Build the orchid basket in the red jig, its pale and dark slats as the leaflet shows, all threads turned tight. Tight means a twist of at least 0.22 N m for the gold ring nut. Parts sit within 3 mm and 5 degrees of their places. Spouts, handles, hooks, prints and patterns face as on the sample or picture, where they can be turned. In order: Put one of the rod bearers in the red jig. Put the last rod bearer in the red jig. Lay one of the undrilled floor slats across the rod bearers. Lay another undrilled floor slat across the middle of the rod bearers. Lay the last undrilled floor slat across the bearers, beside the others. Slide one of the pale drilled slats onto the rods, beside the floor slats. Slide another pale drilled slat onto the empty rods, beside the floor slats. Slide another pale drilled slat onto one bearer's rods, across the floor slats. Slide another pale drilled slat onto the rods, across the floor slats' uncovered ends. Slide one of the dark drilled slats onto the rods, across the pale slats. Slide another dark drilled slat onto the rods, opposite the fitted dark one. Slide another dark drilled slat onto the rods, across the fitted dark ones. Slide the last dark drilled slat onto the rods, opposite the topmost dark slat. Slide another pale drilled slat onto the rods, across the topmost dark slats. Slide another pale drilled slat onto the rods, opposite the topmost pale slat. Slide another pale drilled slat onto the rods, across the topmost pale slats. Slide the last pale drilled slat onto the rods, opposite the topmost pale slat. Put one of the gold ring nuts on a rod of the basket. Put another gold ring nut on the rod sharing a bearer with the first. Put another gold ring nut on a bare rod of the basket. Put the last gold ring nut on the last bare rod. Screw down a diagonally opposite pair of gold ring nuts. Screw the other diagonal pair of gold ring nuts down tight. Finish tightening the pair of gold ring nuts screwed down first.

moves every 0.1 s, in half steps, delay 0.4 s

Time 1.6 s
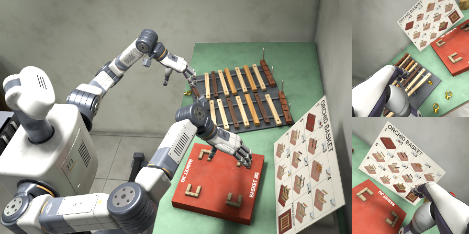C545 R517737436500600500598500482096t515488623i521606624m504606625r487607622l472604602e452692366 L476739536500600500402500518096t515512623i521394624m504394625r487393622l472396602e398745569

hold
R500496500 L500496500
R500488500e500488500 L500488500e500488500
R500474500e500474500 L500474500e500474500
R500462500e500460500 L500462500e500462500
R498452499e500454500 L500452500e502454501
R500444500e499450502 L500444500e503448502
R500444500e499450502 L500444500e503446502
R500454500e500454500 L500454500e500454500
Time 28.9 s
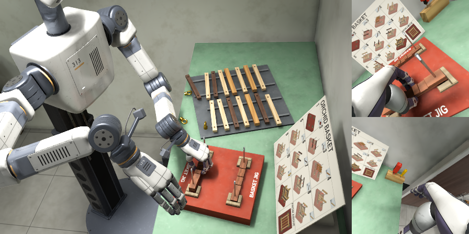C545 R470694377500600500587500450096t515488623i521606624m504606625r487607622l472604602e367659375 L490782459499600499405500532018t515470624i524438625m506437625r490457556l478458551e452750549

L500514500
L500512500
hold
hold
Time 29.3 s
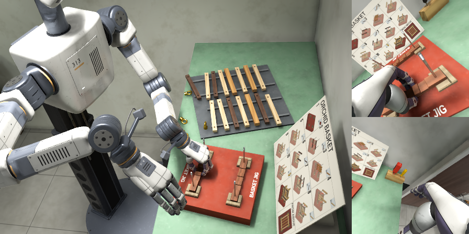C545 R470694377500600500587500450096t515488623i521606624m504606625r487607622l472604602e367659375 L490784459499600499405500532018t515470624i524438625m506437625r490457556l478458551e451750549

hold
L502502501500500500500t503479493i498511496m499509497
hold
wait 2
R500500500 L500502500
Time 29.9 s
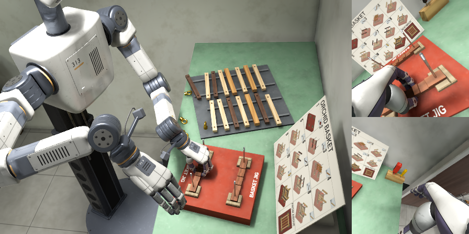C545 R469694377500600500587500450096t515488623i521606624m504606625r487607622l472604602e367659375 L490785459500600498405500532018t515471624i524438625m506438625r490457556l478458551e451750549

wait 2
L502504501
L502504501500498500500
L501504503500496500500
L499506502
L499506502502500501500
L499506502502502501500
L499506502502504501500
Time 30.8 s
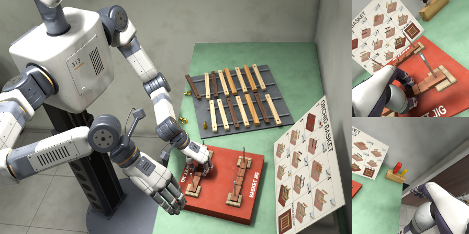C545 R469694377500600500587500450096t515488623i521606624m504606625r487607622l472604602e367659375 L490785459500600498405501532018t515471624i524438625m506438625r490457556l478458551e451750549

L501508503
L502508501500500500500
hold
L499510502
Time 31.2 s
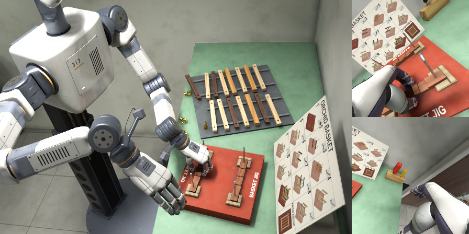C545 R469694377500600500587500450096t515488623i521606624m504606625r487607622l472604602e367659375 L490785459500600499405500532018t515471624i524438625m506438625r490457556l478458551e451750549

hold
L501510503
hold
hold
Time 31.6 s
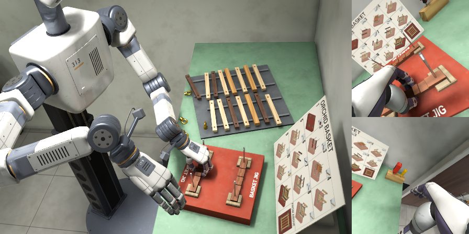C545 R469694377500600500587500450096t515488623i521606624m504606625r487607622l472604602e367659375 L490785459500600499405501532018t515471624i524438625m506438625r490457556l478458551e451750549

Lt502482495i498509497m500507497
L502502501t501493498i499503499m500503499
Lt500501500i500499500m500499500
Lt500503500i500497500m500497500
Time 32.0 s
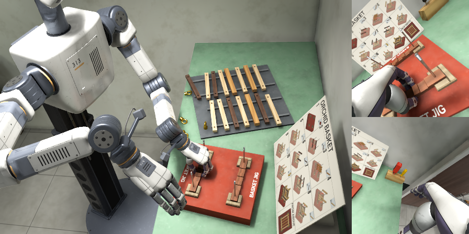C545 R469694377500600500587500450096t515488623i521606624m504606625r487607622l472604602e367659375 L490786459500600499405500532018t515471624i524438625m506438625r490457556l478458551e450751549

Lt500505500i500495500m500495500
Lt500505500i500494500m500493500r500501502l500500502
Lt499505500m500495500r500502506l501502505
Lt499504500r500502504l501503505
Lt500504500r500502506l501502505
Lt500503500r500501505l500500503
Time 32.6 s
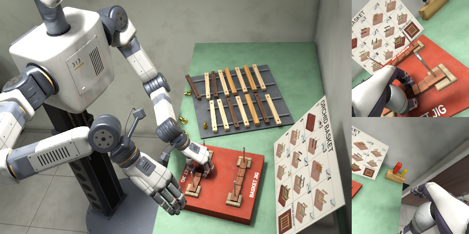C545 R469694377500600500587500450096t515488623i521606624m504606625r487607622l472604602e367659375 L490786459500600499405500532024t516473624i524435625m506435625r490457556l478458551e451750549

L498498499l500500502
L500486500t500498500m500501500l500500502
L500468500t501491499i500503499m500504499r500500499l501500500
L502442504t501484497i499507499m500507498r500500497l501500497
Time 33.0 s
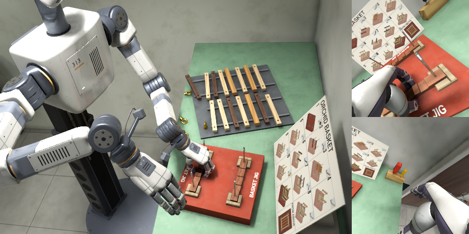C545 R469694377500600500587500450096t515488623i521606624m504606625r487607622l472604602e367659375 L490786459500600499405500532033t515478624i524431625m506430625r490459561l479461556e451750549

L506418510500498500500t500499500i500500501m500501500r500500501l500500501
L515398530500496500500t500497500i500502500m500502500r500500501l500500501
L527388553500494500500t499506502i500497501m500497502r500500502e538484515
L540398583502492501500m500498501r500500501l500500501e542484538
